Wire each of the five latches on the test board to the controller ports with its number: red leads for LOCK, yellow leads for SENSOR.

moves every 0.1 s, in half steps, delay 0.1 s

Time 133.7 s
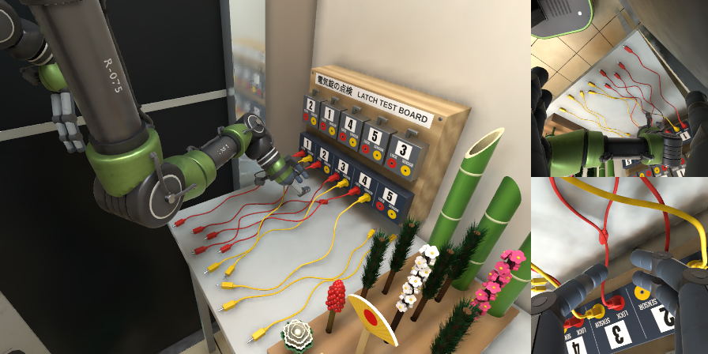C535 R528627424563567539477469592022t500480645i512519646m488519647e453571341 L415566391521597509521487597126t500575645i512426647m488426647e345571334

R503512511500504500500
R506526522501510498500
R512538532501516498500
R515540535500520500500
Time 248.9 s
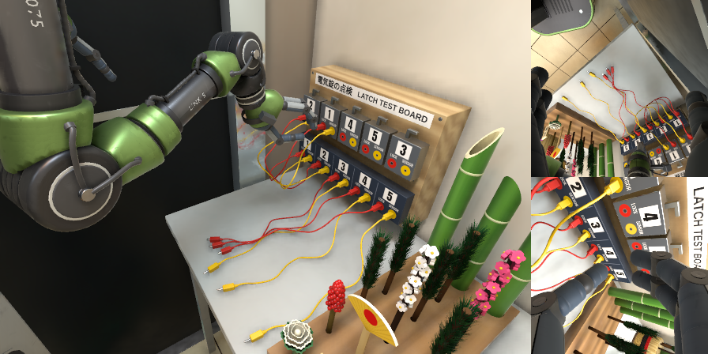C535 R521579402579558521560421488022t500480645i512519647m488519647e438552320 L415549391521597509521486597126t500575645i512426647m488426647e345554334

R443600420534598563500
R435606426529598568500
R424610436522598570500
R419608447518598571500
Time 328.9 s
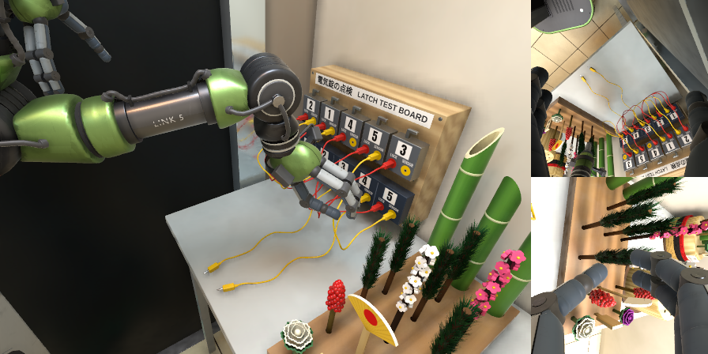C535 R531586343567570475551432447023t500480645i512519647m488519647e418538328 L415539391521597509521486597126t500575645i512426647m488426647e345544334

R414624497528582557500
R411622507523578560500
R408618518517574565500
R404614526514574570500
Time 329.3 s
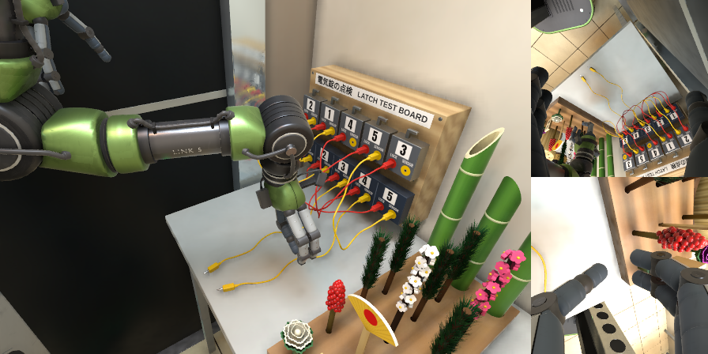C535 R514609343522591465535459416023t500480645i512519647m488519647e423540331 L415539391521597509521486597126t500575645i512426647m488426647e345544334

R403608536506572578500
R403600542500570585500
R411586546493564585500
R420574542490554580500
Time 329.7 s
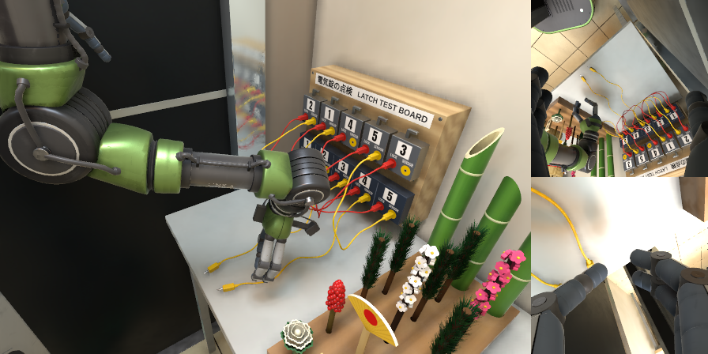C535 R496628349463588470511472405023t500480645i512519647m488519647e437543333 L415539391521597509521486597126t500575645i512426647m488426647e345544334

R438562529492538560500
R455552515496524538500
R472534505499512518500
R485516500500504506500
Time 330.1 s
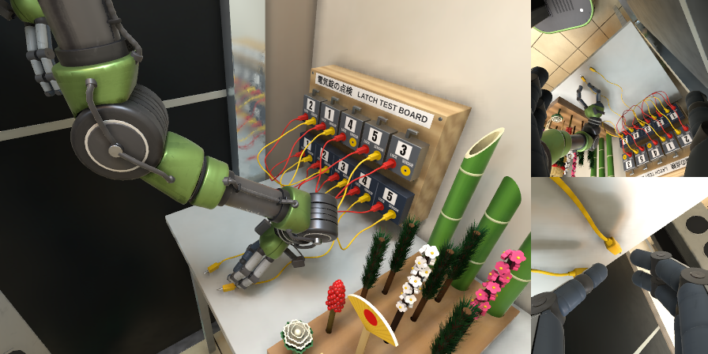C535 R485639354429567479499468405023t500480645i512519647m488519647e457544337 L415539391521597509521486597126t500575645i512426647m488426647e345544334

R494504498
hold
hold
R493508496501502498500i500499500m500499500
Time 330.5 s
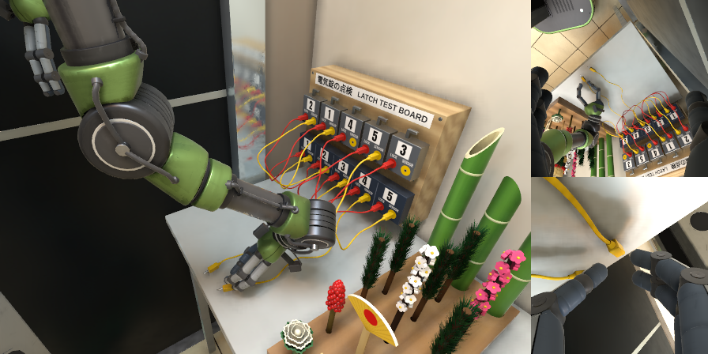C535 R484640354429567479499469405023t500480645i512519647m488519647e457544337 L415539391521597509521486597126t500575645i512426647m488426647e345544334

R487516494499504498500t500504500i500497500m500496500
R485522494t500507498i500494498m500494498
R491522495500502500500t500503500i500496500m500496500
R496518499t500504500i500495500m500495500
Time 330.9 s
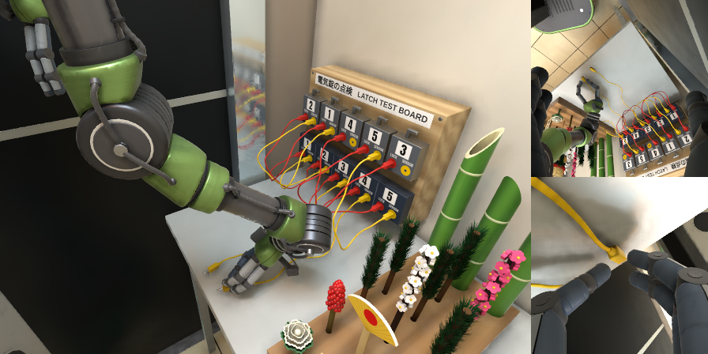C535 R482643354429567480497468405014t500484645i512515646m488515646e457544337 L415539391521597509521486597126t500575645i512426647m488426647e345544334

R498510499
R500504500t500504501i500495500m500495500
Rt500504501i500495500m500495500
Rt500499500i500499500m500495500
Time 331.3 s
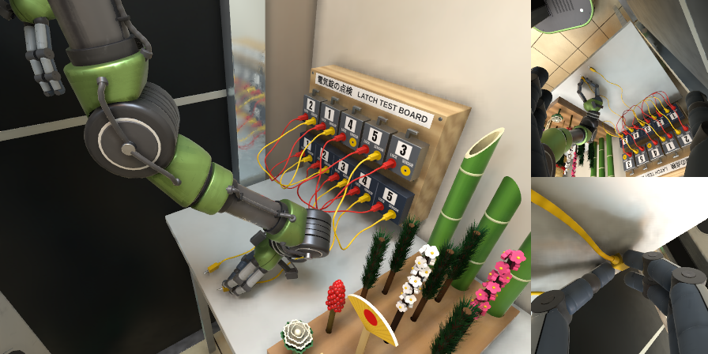C535 R482645354428567480497469405007t500487645i512512647m488511647e459543337 L415539391521597509521486597126t500575645i512426647m488426647e345544334

Rm500495500
Rt500507497i500493497m500496498
Rt500522490i500483492m500486493
Rt500532481i500473486m500478487
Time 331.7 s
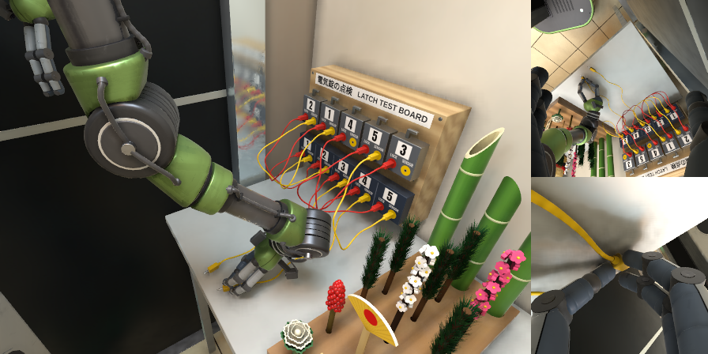C535 R482645354429567480497468405000t500491644i512512647m488503644e459543337 L415539391521597509521486597126t500575645i512426647m488426647e345544334

Rt500532478i500468482m500478486
R499498498t500529480i500466481m500483489
R501484496501500498500t500527482
R505466495502496494500t500525484i500466481m500486491
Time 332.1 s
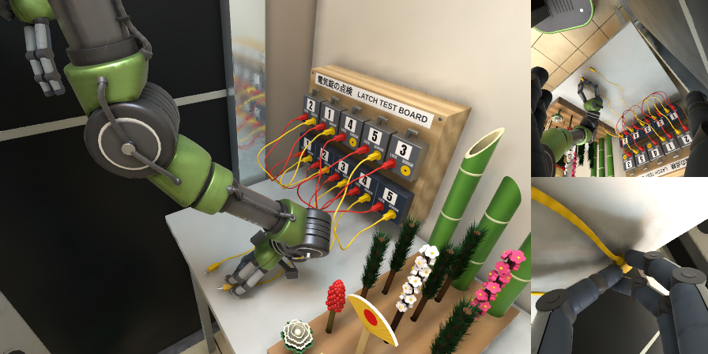C535 R483644354429567480497469405000t500494642i512513647m488497642e458543337 L415539391521597509521486597126t500575645i512426647m488426647e345544334

R525450490502478476500t500520488i500470484m500490494
R552438485506458454500t500515493i500474488m500494497
R580428480507436436500t500514493i500475488m500495497
R600418482506420425500t500518490i500472486m500492495
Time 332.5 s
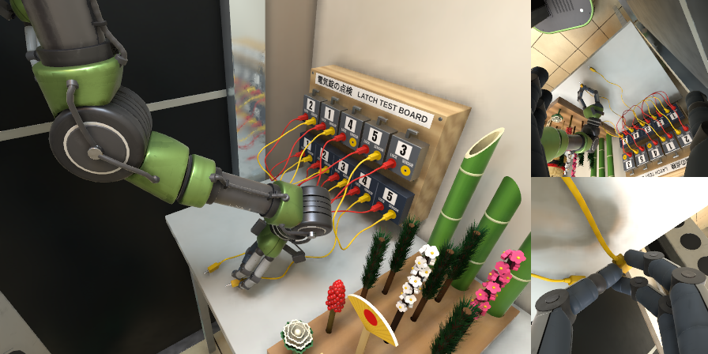C535 R489636352446579472506471405000t500493643i512513648m488498642e449544336 L415539391521597509521486597126t500575645i512426647m488426647e345544334

R612408491502410424500t500522487i500470484m500489493
R616398501499406427500t500525484i500467481m500486491
R612390514495404434500t500527482i500465479m500484490
R605384525490404439500
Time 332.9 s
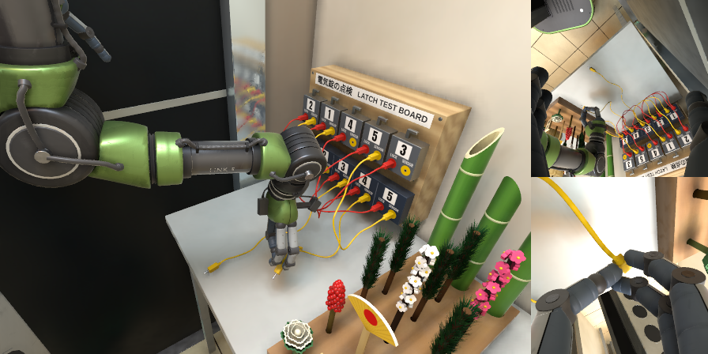C535 R510620351505592460541462417000t500494642i512513648m488497641e436543331 L415539391521597509521486597126t500575645i512426647m488426647e345544334

R597380539484402444500t500526483
R588380551479400447500
R575382566474396451500
R562384577467392456500
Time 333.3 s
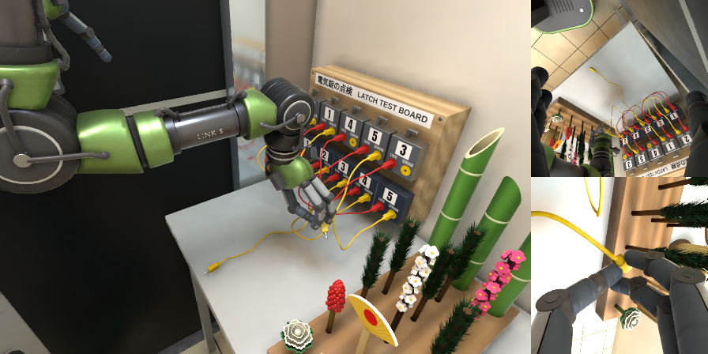C535 R530597360561575475565434461000t500494642i512513648m488496641e432541326 L415539391521597509521486597126t500575645i512426647m488426647e345544334

R547394587459390460500t500522487i500467481m500489493
R531406591454390463500t500517492i500471485m500493496
R511426594448390469500t500511496i500475488m500497499
R497442595441392473500t500508497i500478489m500499499
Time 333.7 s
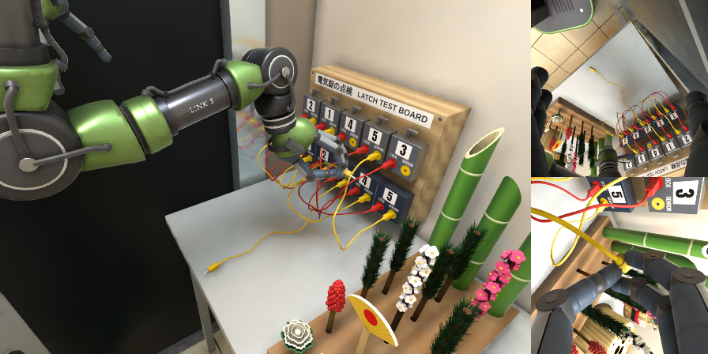C535 R537580375582557504556418515000t500493643i512512648m488497642e433541323 L415539391521597509521486597126t500575645i512426647m488426647e345544334

R481464590435394478500t500510496m500499499
R471484583431398481500
R464504571425402486500
R462520562422410489500
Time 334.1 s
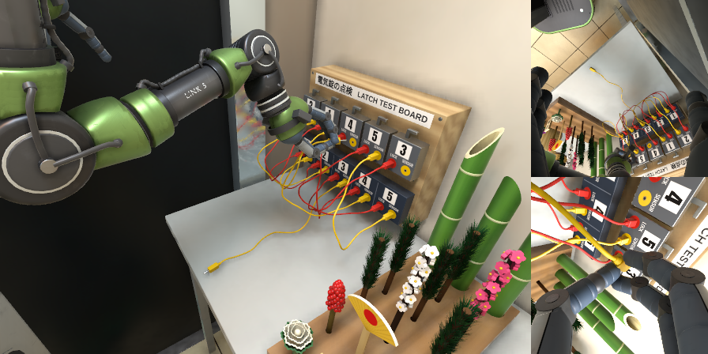C535 R534575391577554535516432571000t500492644i512512647m488498642e436542321 L415539391521597509521486597126t500575645i512426647m488426647e345544334

R476530549434428492500t500513494i500478489m500496498
R497536543452450495500t500516492i500475487m500493496
R525538538473472499500
R544538535t500510496i500479490m500498499
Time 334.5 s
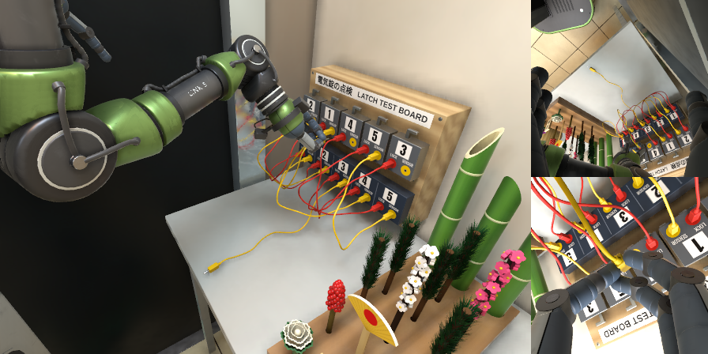C535 R530580401564565541479463591000t500492644i512512647m488497642e441542323 L415539391521597509521486597126t500575645i512426647m488426647e345544334

R555536534i500479489
R556534532t500514493i500476487m500496497
R539522523t500518491i500474486m500493496
Ri500474486
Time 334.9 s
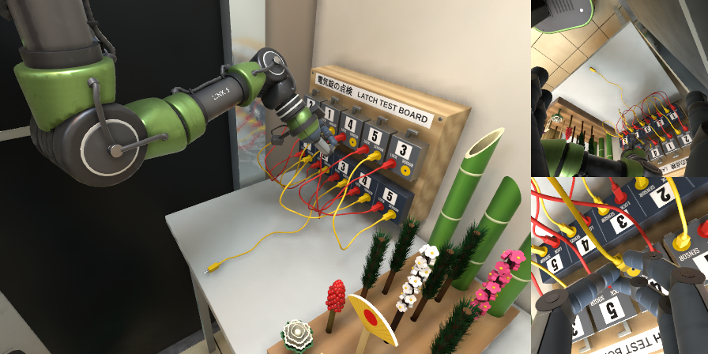C535 R540587407562567541476466591000t500492644i512512647m488497642e447544331 L415539392521597509521486597126t500575645i512426647m488426647e345544334

Rt500514494i500476488m500496498
Rt500510496i500479490m500499500
Rm500499499
hold
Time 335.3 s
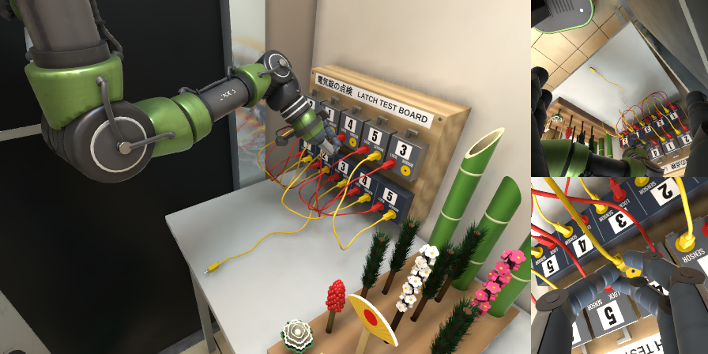C535 R541588408562567541477465591000t500492644i512512647m488498642e448544334 L415539391521597509521486597126t500575645i512426647m488426647e345544334

hold
R514500504
R526500509
R534498513
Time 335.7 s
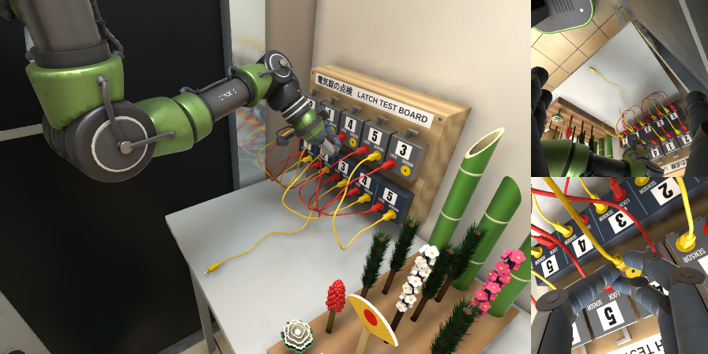C535 R542588409562567541477465591000t500492645i512512647m488498642e449544334 L415539391521597509521486597126t500575645i512426647m488426647e345544334

R532496513498498499500
R524496511
R516496509
R509498505
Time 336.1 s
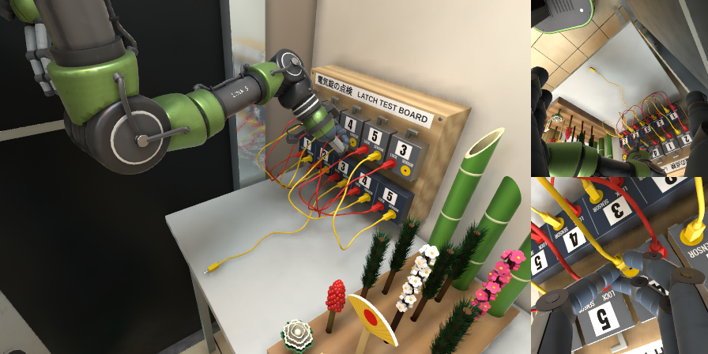C535 R548588411562567541476466591000t500492645i512512647m488498642e452544338 L415539392521597509521486597126t500575645i512426647m488426647e345544334

R506498502
R506498502
R508498502
R511498505
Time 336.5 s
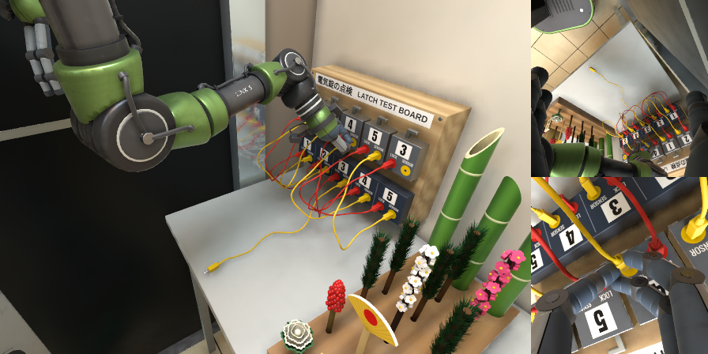C535 R549588412562567541476466591000t500492645i512512647m488498642e454544340 L415539391521597509521486597126t500575645i512426647m488426647e345544334

R518500509
R527500516t500514493i500476487m500495497
R534502520t500518491i500474485m500493496
R529500516t500522488i500472484m500490494
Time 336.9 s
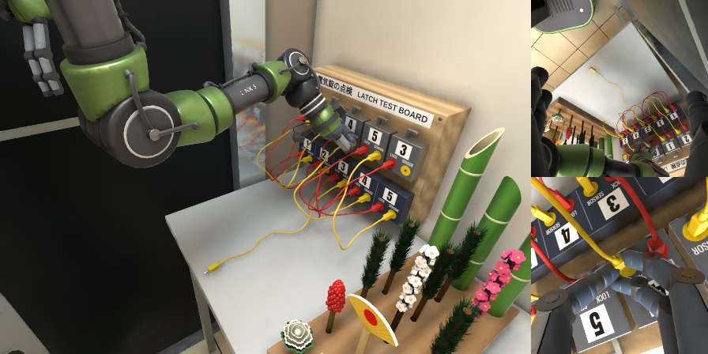C535 R552588414562567541476466591000t500491645i512511646m488497641e456543342 L414538391521597509521486597126t500575645i512426647m488426647e345544334

Rt500525485i500470482m500489493
R511498505t500528483i500467480m500488493
Rt500529482i500466479m500488493
R509498505502500501500
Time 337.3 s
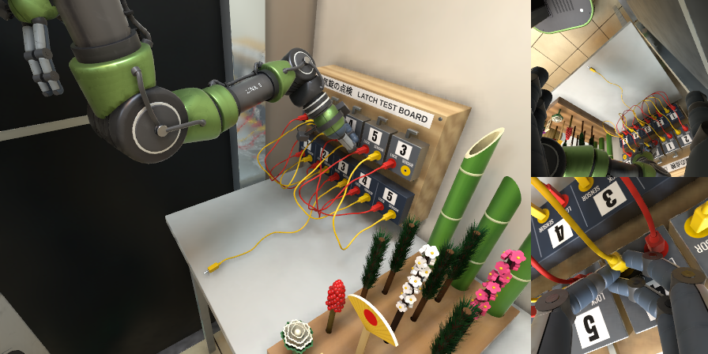C535 R554588415562567541476467591000t500492644i512511646m488494640e458543344 L414539391521597509521486597126t500575645i512426647m488426647e345544334

hold
hold
hold
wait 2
Ri500465478m500491495
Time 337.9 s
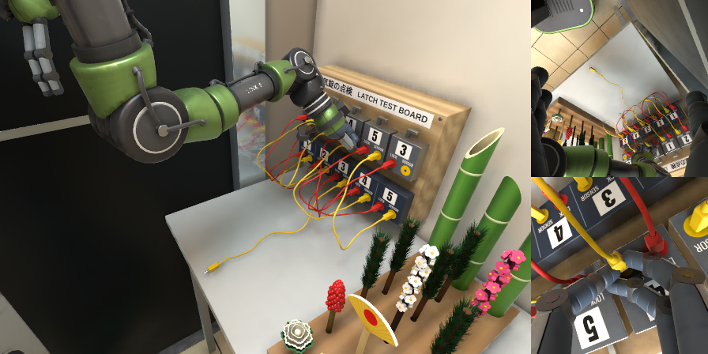C535 R554588415561567541476466591000t500492644i512511646m488493639e458543344 L414539391521597509521486597126t500575645i512426647m488426647e345544334

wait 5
R508498502
R506496500
R502494499t500522488i500472485m500494497
Rt500508497i500490496m500498499
R502494501t500499500i500501500m500501500
Rt500498500i500502500m500502500
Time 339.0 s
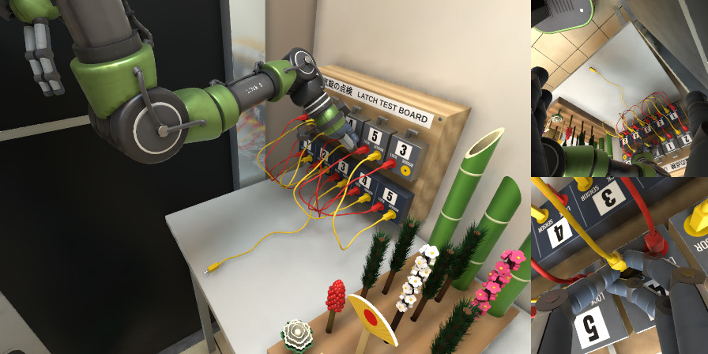C535 R554588415561567541476466591000t500492644i512512647m488493639e458543344 L415539392521597509521487597126t500575645i512426647m488426647e345544334

Rt500497499i500502499m500504500
Rt500496500i500503500m500505501
Rt500493501i500506499m500517505
Rt500493502m500520507
Rt500493502i500501500m500525509
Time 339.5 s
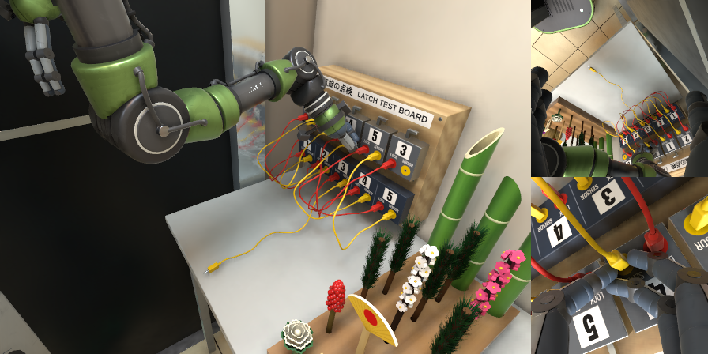C535 R554588415561567541476466591000t500489643i512517647m488494638e458543344 L415539391521597509521486597126t500575645i512426647m488426647e345544334

Rt500495501m500528510
R503498505t500495501m500530510
R505498505t500496501m500531509
R501498504504500501500t500496501m500532509
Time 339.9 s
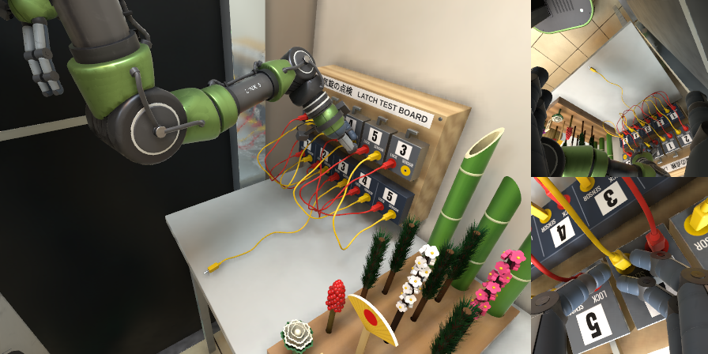C535 R553588414561567541477466591012t500482645i512518647m488505641e457543344 L414538391521597509521486597126t500575645i512426647m488426647e345544334

R492500500508500502500m500534509
R486502498510500503500t500497501m500534508
R483504495512500503500t500501500m500531507
R488502497
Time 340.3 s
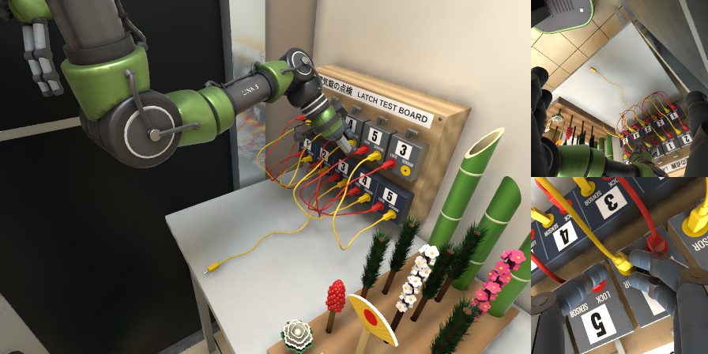C535 R551588413561567543477463590022t500479646i512518647m488519646e455543342 L415538391521597509521486597126t500575645i512426647m488426647e345544334

Rm500518503
Rt500501500m500511502
R501498502t500501500m500506501
Rm500503501
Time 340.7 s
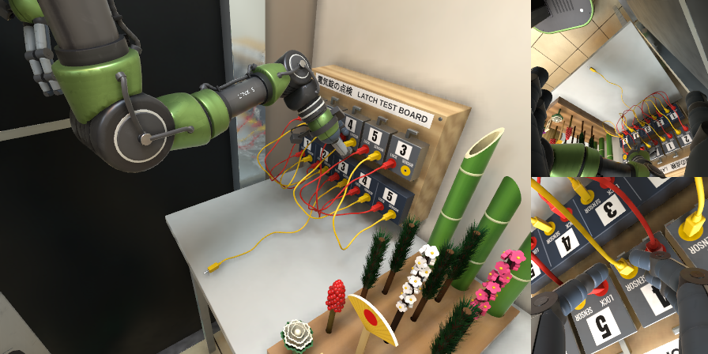C535 R550588413560566545478460589027t500481646i512518647m488532650e454544340 L415539391521597509521486597126t500575645i512426647m488426647e345544334

Rm500499500
R502500501501500502500m500497500
R501500498t500503500i500497500m500493498
R499502496t500506500i500495500m500487497
Ri500495500m500487497
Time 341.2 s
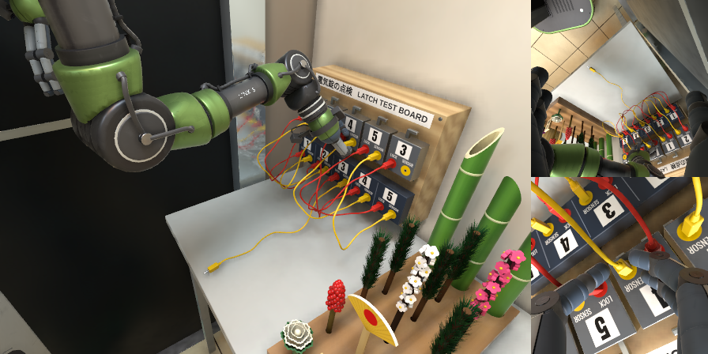C535 R550589413559566546478459588022t500483646i512516647m488527649e454544340 L415539392521597509521486597126t500575645i512426647m488426647e345544334

R497502497t500506500i500495500m500490498
Rt500506500i500494500m500493499
Rt500506500i500494500m500494500
R499498498t500503499i500498499m500498499
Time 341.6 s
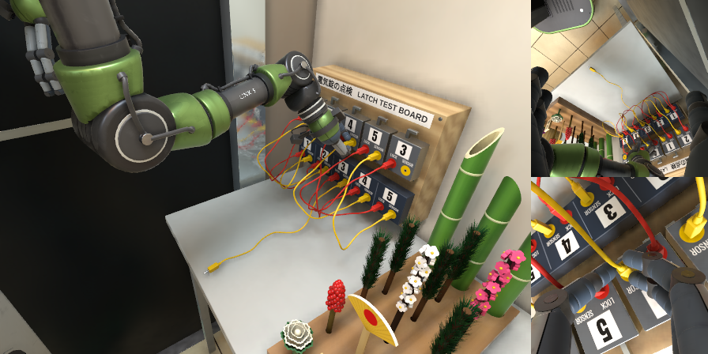C535 R550589413559566546478459588008t500489646i512511647m488516647e454544340 L415539391521597509521486597126t500575645i512426647m488426647e345544334

Rt500511494i500493496m500492496
Rt500518490i500487494m500486494
Rt500521488i500485493m500482492
Rt500517491i500487494m500484493
Rt500511495i500491496m500487495
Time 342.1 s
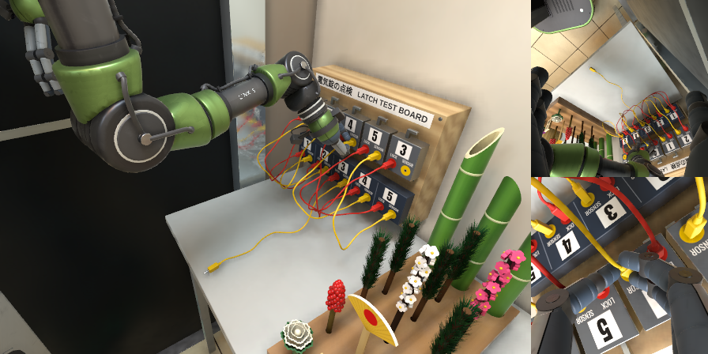C535 R549589413559566546478459588002t500493644i512508646m488516647e454544340 L415539391521597509521486597126t500575645i512426647m488426647e345544334

Rt500507497i500494497m500491497
Rt500508497i500493497
R504500501t500505498i500495498m500494498
R505502504t500501500i500498499m500497499
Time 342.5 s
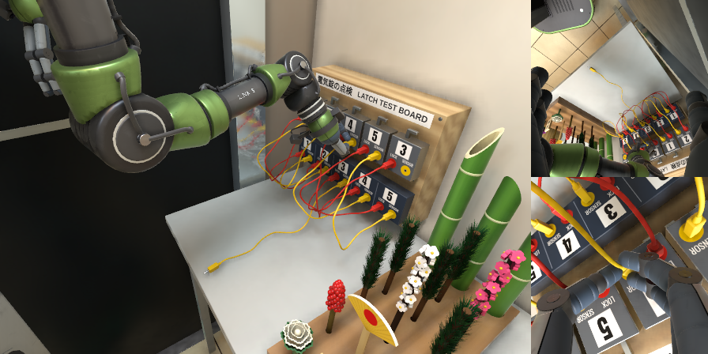C535 R549589412559566546478459588000t500494643i512508646m488514646e454544339 L415539391521597509521486597126t500575645i512426647m488426647e345544334

R511500505
R514500508
R520498512
R523498515500500500500
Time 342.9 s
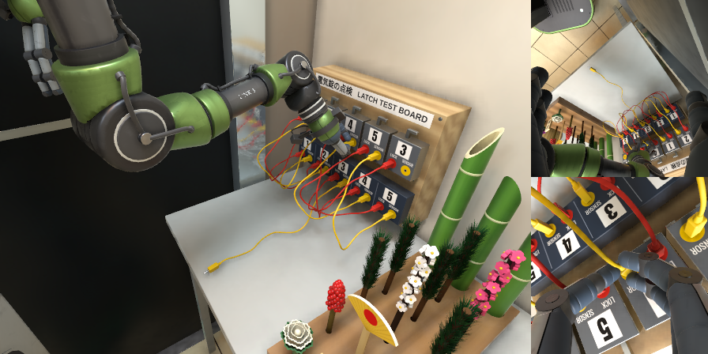C535 R550589413559567546478459589002t500492644i512507645m488513645e454544340 L414538391521597509521486597126t500575645i512426647m488426647e345544334

R525496515
R528496518
R530498519
hold
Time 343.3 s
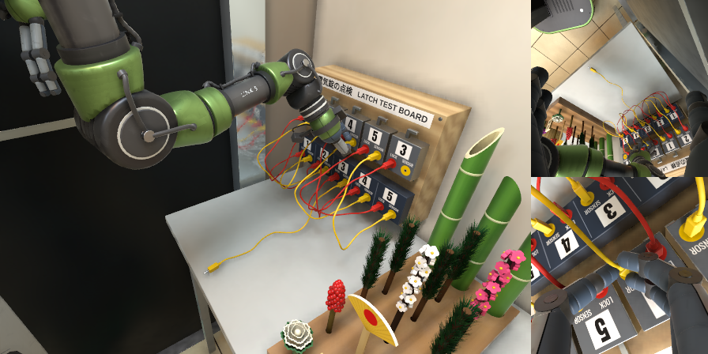C535 R550589413558568545478460589002t500491644i512507645m488512645e455543341 L414538391521597509521486597126t500575645i512426647m488426647e345544334

R529498516
hold
hold
R518498511
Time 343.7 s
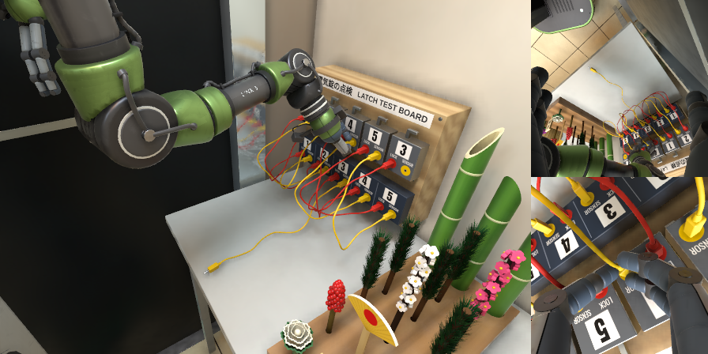C535 R550589413558568545478460589002t500491644i512506645m488512645e456543342 L414538391521597509521486597126t500575645i512426647m488426647e345544334

R507498506
R507500506t500501500i500502501m500500501
Rt500495501i500507501m500503501
Rt500491501i500510501m500505501
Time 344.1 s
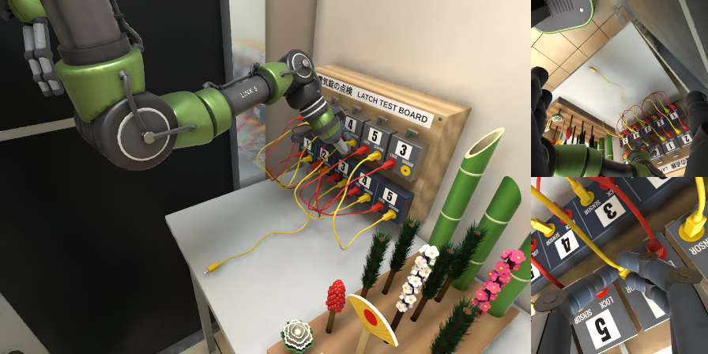C535 R550589413559567545478459589002t500491644i512507645m488513645e455544341 L415538391521597509521486597126t500575645i512426647m488426647e346544334

Rt500491501i500511502m500505501
Rt500493501i500510502
R499498498t500497500i500504501
Rt500499500i500504501
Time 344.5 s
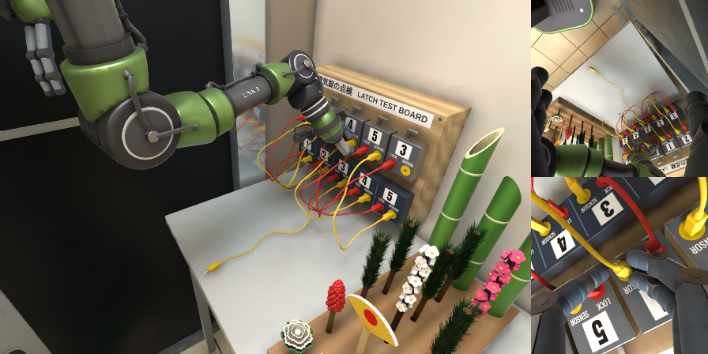C535 R551589414559567545478459589018t500481645i512516646m488516645e455544341 L415539392521597509521487597126t500575645i512426647m488426647e346544334

Rt500501500
Ri500504501m500503501
Rm500503501
Rm500503502
Ri500503501m500503502
R491494495
R484488491t500498500i500505501m500505501
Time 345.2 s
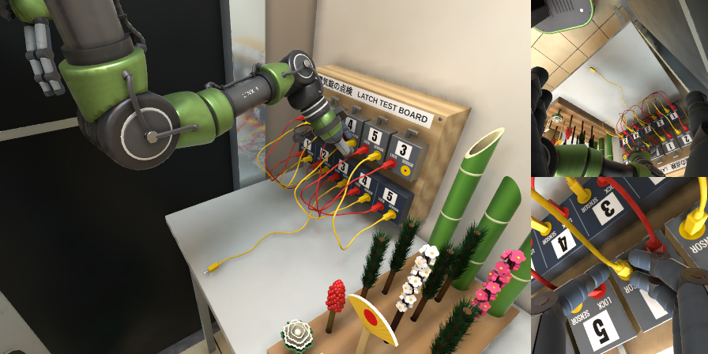C535 R551589414559567545478459589019t500482645i512518646m488516646e455544341 L415539391521597509521486597126t500575645i512426647m488426647e345544334

R471474484
R463462475502502501500i500501500m500501499
R455442473510506501500i500498500m500499499
R452430472523516500500
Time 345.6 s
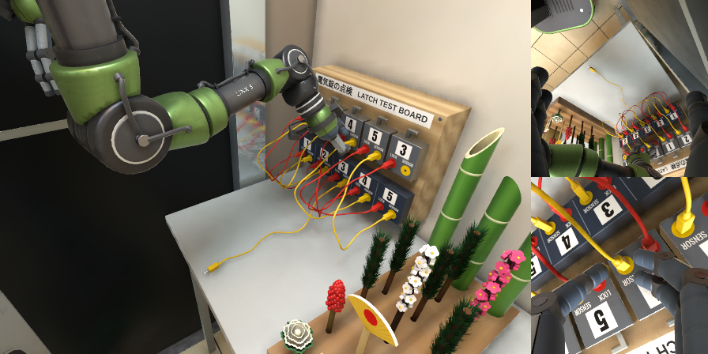C535 R547585412559567545478459589024t500480645i512522647m488521647e452544338 L415539392521597509521487597126t500575645i512426647m488426647e345544334

R454418477547534503500
R460418481569552506500
R465430478581568514500
R466452472583578521500
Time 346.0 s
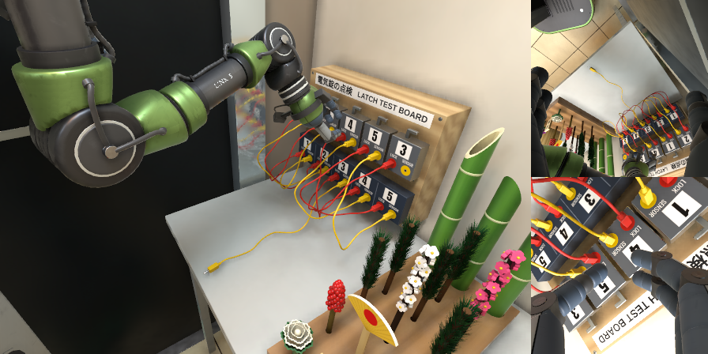C535 R539570408568554549499433575023t500480645i512519647m488520647e444543328 L415539391521597509521486597126t500575645i512426647m488426647e345544334

R465484459578586532500
R462514450572590540500
R454548440562592548500
R447576436552594554500
